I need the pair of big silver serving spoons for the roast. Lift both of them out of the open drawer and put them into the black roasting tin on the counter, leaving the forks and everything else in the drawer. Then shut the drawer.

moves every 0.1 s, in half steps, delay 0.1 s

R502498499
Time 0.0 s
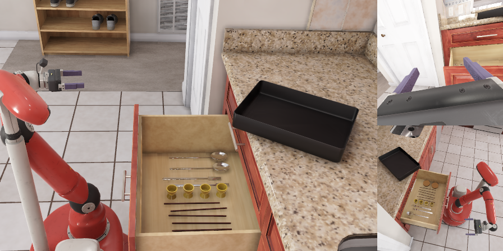C536 R404709613596507527528491404110e373704514

R502496499
R502484499e498486501
R502468499e498468501
R502456499e498456501
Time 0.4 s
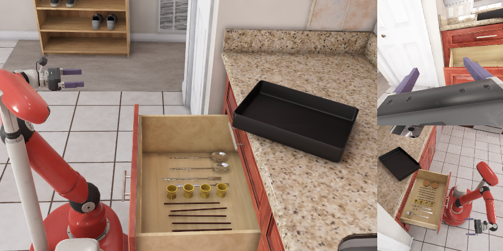C536 R404706613596507527528491404110e373703514

R502446499e500454500
R502446499e500456500
R502450499e500458500
R502456499e498460501
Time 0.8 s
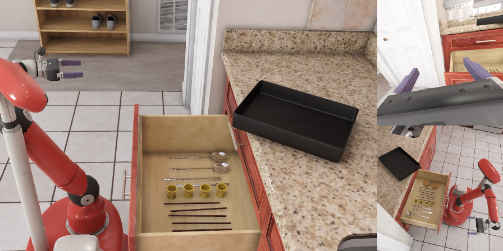C536 R404696613596507527528491404110e373693514

R502458499e497460499
R501458497e497458499
R501458497e497458499
R502458499e498458501
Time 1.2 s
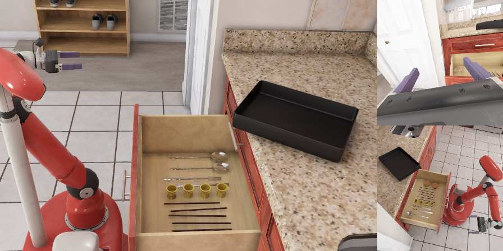C536 R404687613596507527528491404110e373685514

R502460499e498458501
R502470499e496460500
R502484499e496476500
hold
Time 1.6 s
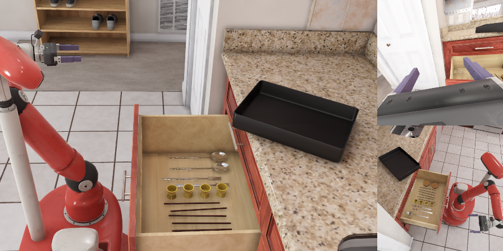C536 R404679613596507527528491404110e373676514

hold
hold
hold
R518514502500502506500
R535530508500504511493
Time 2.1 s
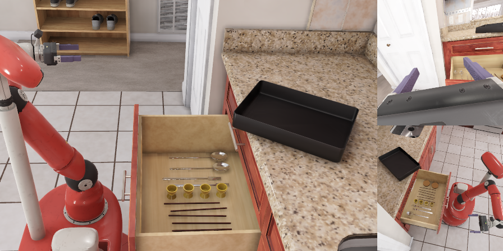C536 R404679613596507527528491404110e373675514

R555552515498508518500
R567566519498510524492
R578576520499512526500
R584578519501512525495
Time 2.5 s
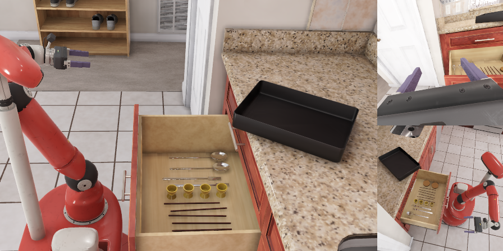C536 R414690616596519522524494403097e376672518

R584578517502512521500
R586578517503512518494
R589576513504510516500
R592572510503506514494
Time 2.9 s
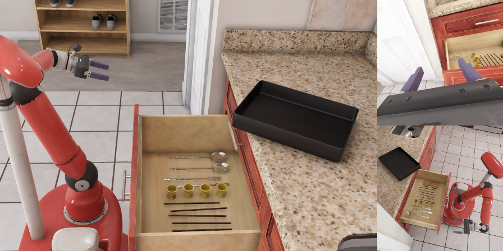C536 R432706620593533514515498401086e382670527

R592568506502502510500
R593564503502500506493
R596560500
R601554496503498501494
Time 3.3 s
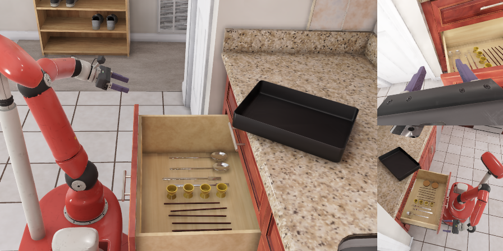C536 R451721622591539511512500401073e386669534

R604550492501494502500
R605544488501492502492
R607540483501492502500
R607538478499490503493
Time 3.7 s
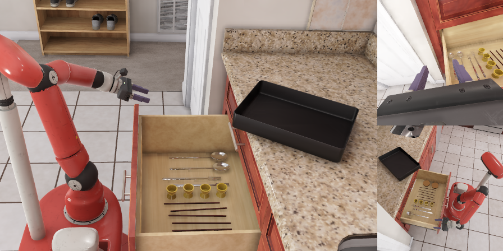C536 R473732621591540514515501401059e390669541

R605534473499490503500
R604532469498492505491
R602534463496494506500
R600538460497498508495
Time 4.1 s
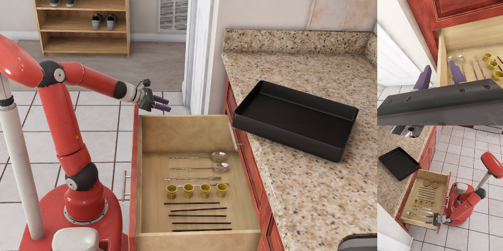C536 R495740615589542518520501402043e395669548

R594548454497502510500
R587558448495504510500
R576572446494508513500
R564584448497512514500
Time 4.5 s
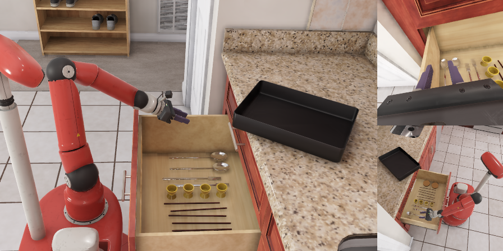C536 R514750606586549516519499402038e402672561

R552596457497514514500
R543602462498514516500
R539608472498512518500
R537608479501508519500
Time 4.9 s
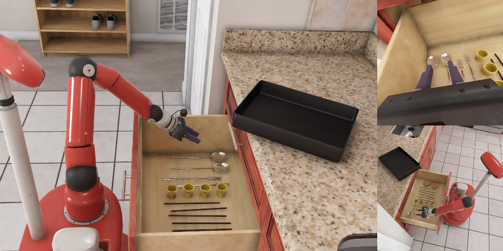C536 R526770597581558507510498401038e418677573

R534606489501502519500
R530598495501500519500
R521580498501498515500
R511556500501498508500
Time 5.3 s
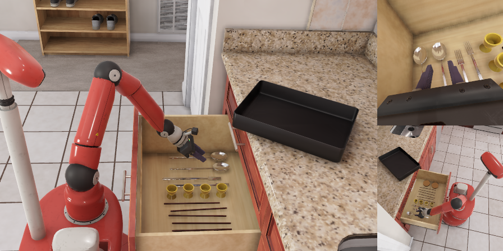C536 R533793594573568504506499400038e438684579

R502526499
hold
hold
hold
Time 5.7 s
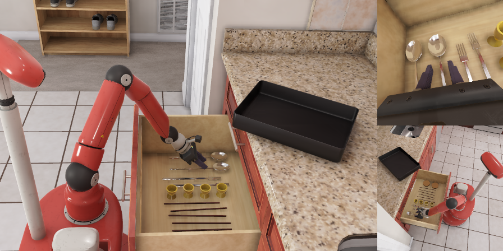C536 R535801594571571505507500400038e445687579

hold
hold
R499496498
hold
R499496498
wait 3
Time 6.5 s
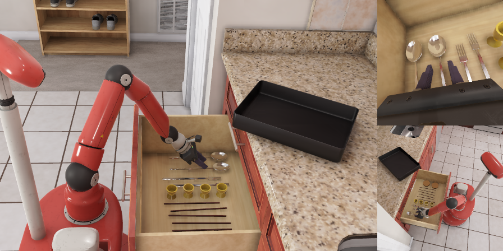C536 R535800594570571505507500400038e445687579

R497500499
R496504500
R495508498
R493508498
R493508498
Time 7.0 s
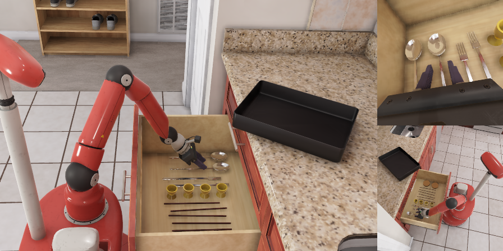C536 R534802594571571505507500400038e446687579

R493508498
R495510498
R497510499
R497510499
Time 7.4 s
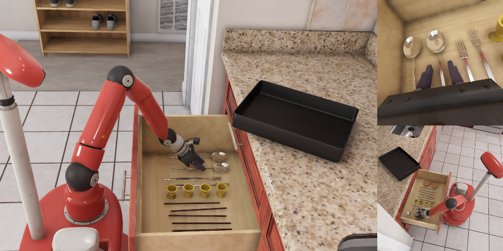C536 R533804594571571505507500400038e447688580

R500510500
R499510498
R500510500
R499498498
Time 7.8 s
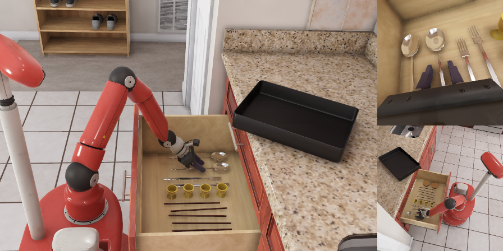C536 R533805594571570505507500400038e448689580

hold
hold
hold
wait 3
R498498501500500500462
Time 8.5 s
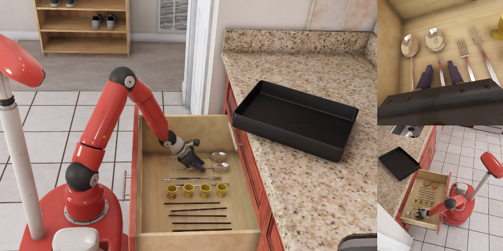C536 R533805594570571505507500400038e448689580

hold
hold
R499498498
hold
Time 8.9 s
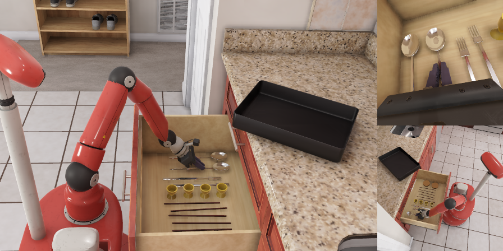C536 R533805594570571505507500400008e448689580

hold
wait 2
R499478498502500499500
R497456497503502497500
R490426495503506490500
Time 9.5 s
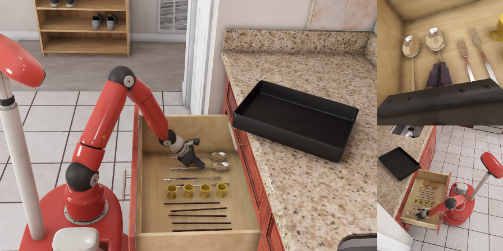C536 R533803594571571505507500400007e448688580

R485408493504510481500
R479392491505514474500
R478386487505518473500e410466478
R479384484505520473500e418468469
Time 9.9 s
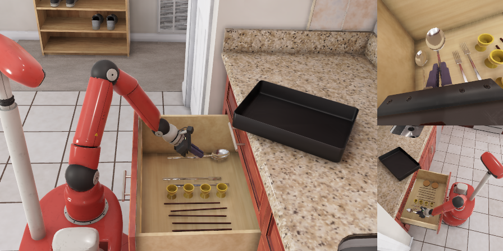C536 R529783593580560502500503400007e434680575

R481384484505522473500
R481386479502526478500
R483386479501528480500
R487386477498530484500
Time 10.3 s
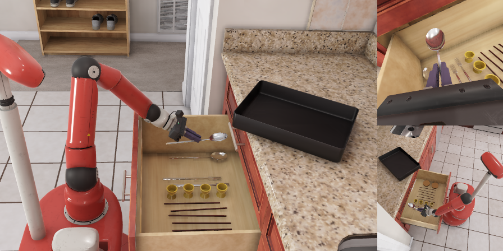C536 R525760589588546489484507402007e420673566

R491386476498532488500
R493386475498534494500
R494386474497534499500
R496388474497534503500
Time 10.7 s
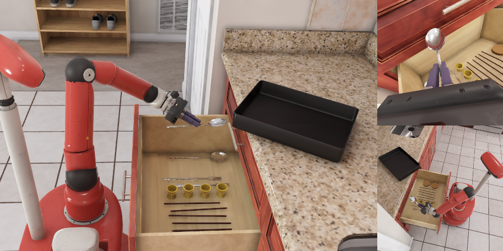C536 R523736584586540468462507408007e418668553

R499388470498534505500
R503390469500532506500
R507392467501532508500
R510394464504530511500
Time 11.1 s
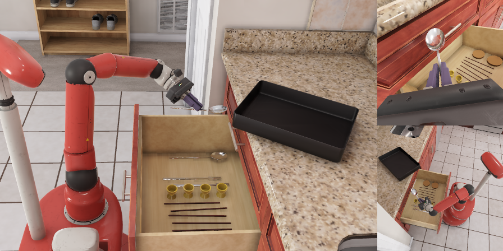C536 R523714578574544449442505419007e419667548

R513396461504526511500
R517398455506522511500
R525404452505520509500
R531410447505516509500
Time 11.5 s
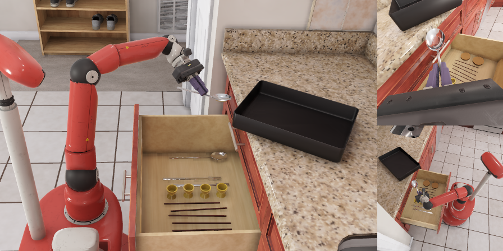C536 R526692570559553439427502431007e422667551

R538414443505512507500
R545420438504506505500
R550426434503500503500
R557434429501496502500
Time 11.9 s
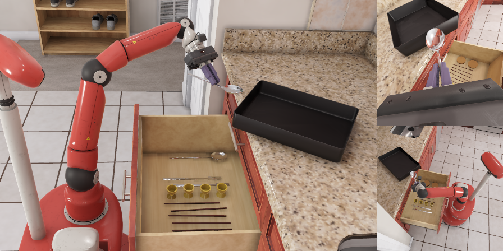C536 R534675558551558437423500437007e431670556

R562440427500492500500
R567446428499490498500
R570450424496486495500
R573458423495484493500
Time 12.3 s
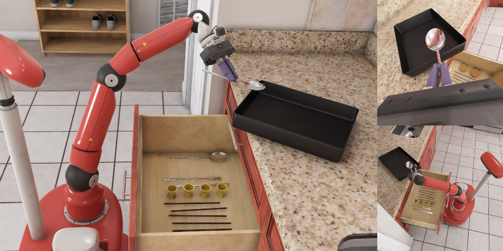C536 R548663543555559440426500432007e443673555

R574462425495482493500
R579464425493480492500
R579468425492480490500
R580474424491480486500
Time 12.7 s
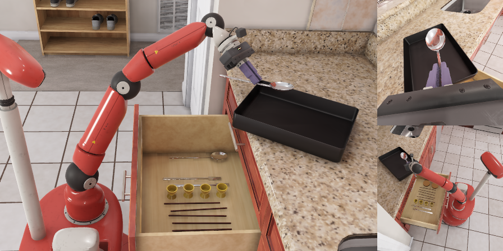C536 R564656527565554446436499423007e455676549

R581482426491480486500
R578488430492482484500
R576496435492486484500
R558500450492488486500
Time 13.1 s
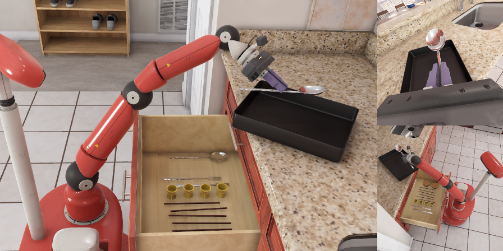C536 R581653512576544452447500415007e466679540

R541504467496492491500
R518500487498496494500
hold
hold
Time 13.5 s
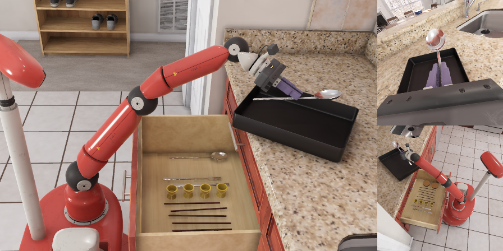C536 R589654506581538455451500413007e470681535

R496498501
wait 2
R496500501
R495500504
hold
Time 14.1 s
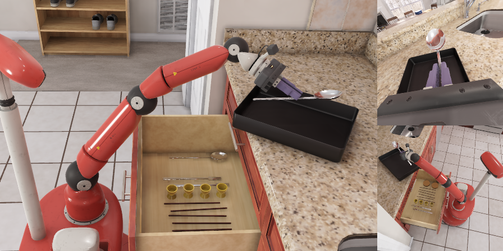C536 R589654506580538455451500413007e470681536

hold
hold
R500510500503500501500
R500524500504500505500
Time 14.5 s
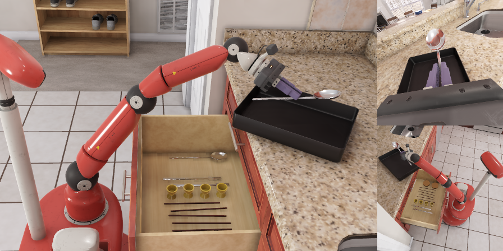C536 R588654506580538455451500413007e469681536

R501542502506500511500
R503554501508500514500
R504564500509500518500
R503568501509500518500
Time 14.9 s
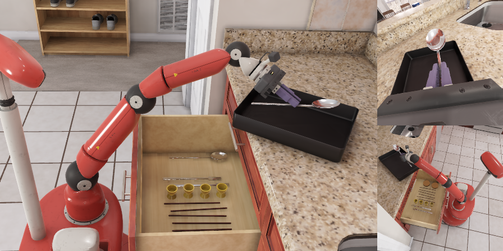C536 R589662506578545456451500413007e469681536

R503566501508500516500
R503562501509500514500
R502554499505500509500
R499544498
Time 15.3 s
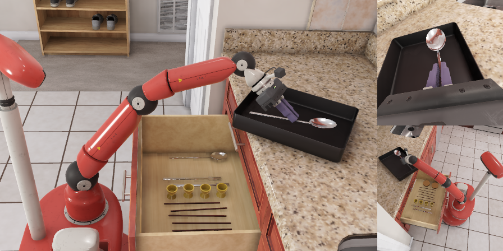C536 R590676506572557460451500413007e471682536

R496528501
R498516501500500500517
R498508501
hold
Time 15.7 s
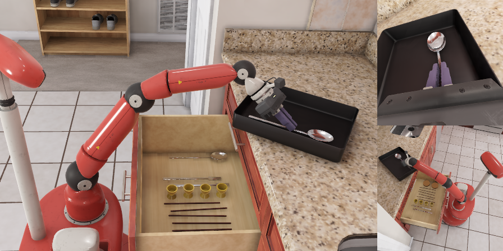C536 R591683506571559460451500413013e468680537

hold
hold
hold
R490484508
R479466517500498500500
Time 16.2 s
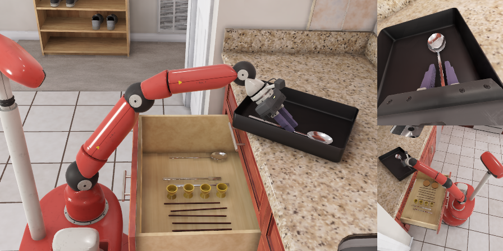C536 R591684506570559460451500413024e468680537

R463448533501496502500
R450442549501494504500
R439444564502494506500e467484519
R432450573502496506500
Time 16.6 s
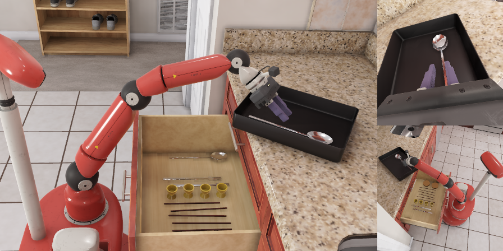C536 R584675512571560462453500412024e464678538

R427460577503500507500
R424468576504502509503
R422480577504504509500
R420490577503508507505
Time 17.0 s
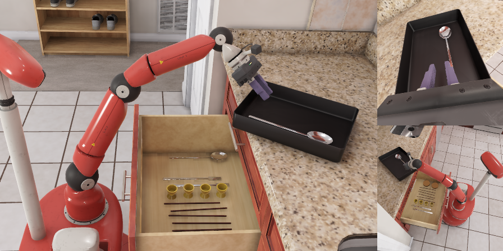C536 R569666528568564464454499411027e455674543

R418502578503510507500
R421512579503510507505
R425524580501510504500
R432536579501512502506
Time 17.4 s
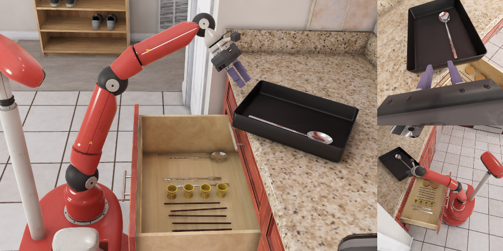C536 R553666545563568462449499414037e444670547

R442548578500510500500
R451558574497508497505
R461568571496504495500
R470576567495500491506
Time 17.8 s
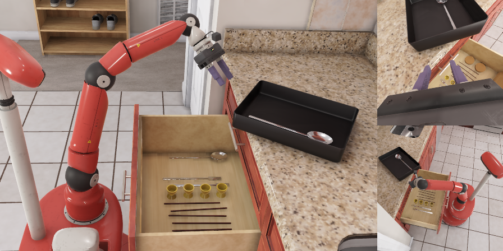C536 R541676561560567457443498418048e434668548

R481584563494496489500
R490588557493490488505
R498592550493486488500
R504596544494484485505
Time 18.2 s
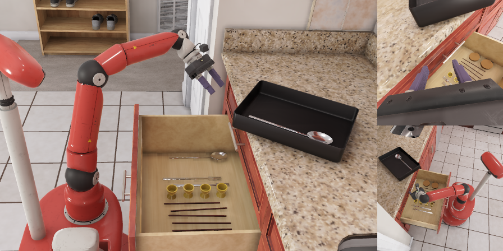C536 R537693575566560456445499416059e429667549

R509600540494480485500
R510602532495476487506
R511602528498472488500
R511604524498470490500
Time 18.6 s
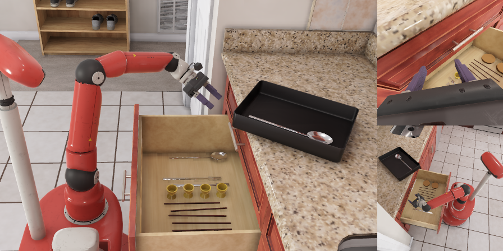C536 R538715584578551463457500410070e427668551

R508606521500470494500
R503606520501468497500
R499608520503466501500
R493610522502468506503e504518544
